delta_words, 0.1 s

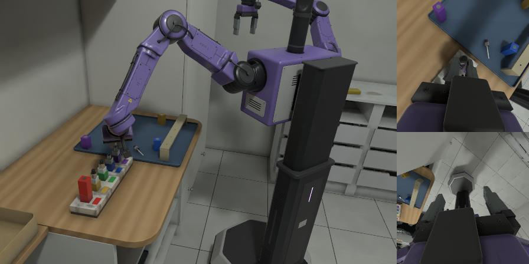R 242 285 1634, 0 100 0, 84 0 54, 94. L -256 592 1018, -22 76 61, 94 0 34, 19. Base. Camera 704, 3 46 89, 100 -6 0

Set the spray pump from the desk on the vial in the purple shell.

R right 0 L down 8 tipaway 0 close 6 B500500500
